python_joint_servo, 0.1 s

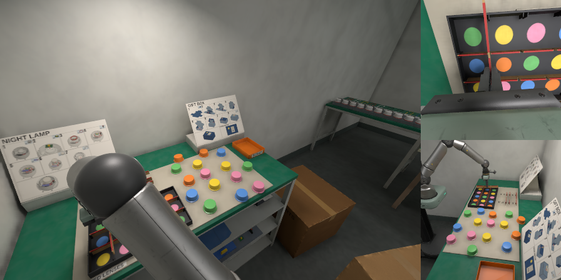R joints -33 37 -10 94 6 46 19, 557 237 80, 7 0 -100, 3 -100 0, 2. Torso joints 473. Base. Camera 9 103 708, 73 -45 -52, -52 -85 0
arm.servo_j([-0.571, 0.643, -0.182, 1.641, 0.113, 0.804, 0.327])
arm.gripper.move(0.002)
torso.move(0.473)
base.move(0.000, 0.000, 0.000)

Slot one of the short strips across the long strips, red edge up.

arm.servo_j([-0.585, 0.645, -0.188, 1.650, 0.117, 0.794, 0.358])
arm.gripper.move(0.000)
